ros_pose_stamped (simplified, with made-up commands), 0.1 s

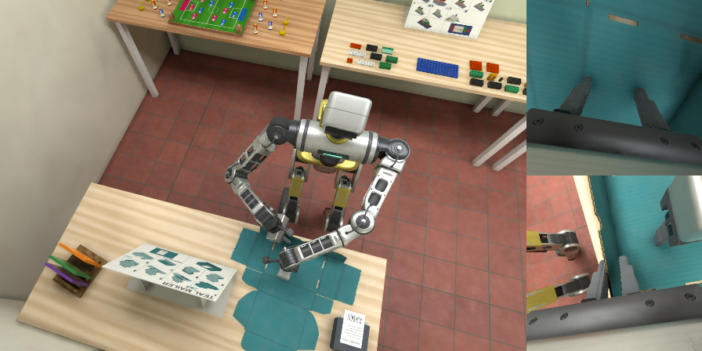R 388 -97 833, 6 50 -86, 99 -11 0, 17. L 508 -79 795, 0 0 -100, -99 12 0, 65. Base. Camera 752 -83 2188, -41 -13 -90, -24 97 -2
right_pose: {position: {x: 0.3884, y: -0.0975, z: 0.8333}, orientation: {x: -0.721, y: -0.642, z: -0.194, w: 0.175}}
right_gripper: {position: 0.0172}
left_pose: {position: {x: 0.5080, y: -0.0792, z: 0.7949}, orientation: {x: 0.663, y: -0.749, z: 0.002, w: 0.000}}
left_gripper: {position: 0.0651}
base: {forward: 0.0000, left: 0.0000, turn_left: 0.000}

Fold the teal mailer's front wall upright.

right_pose: {position: {x: 0.3901, y: -0.0983, z: 0.8333}, orientation: {x: -0.722, y: -0.641, z: -0.194, w: 0.175}}
right_gripper: {position: 0.0002}
left_pose: {position: {x: 0.5057, y: -0.0794, z: 0.7879}, orientation: {x: 0.663, y: -0.749, z: 0.001, w: 0.000}}
left_gripper: {position: 0.0660}
